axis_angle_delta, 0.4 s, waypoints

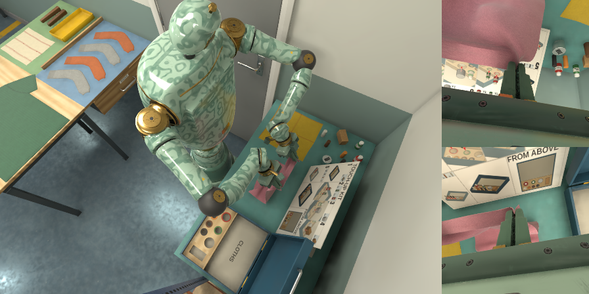R 462 -78 223, 56 1 -83, 1 -100 0, 3. L 466 79 224, 57 0 -83, 0 100 0, 3. Base. Camera 476 -451 1288, -28 34 -90, 84 54 -6

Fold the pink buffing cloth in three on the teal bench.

right position: -1.7 0.0 -2.0; gripper: 0.5
left position: -1.7 0.0 -2.0; gripper: 0.5
base: 0.0 0.0 0.0
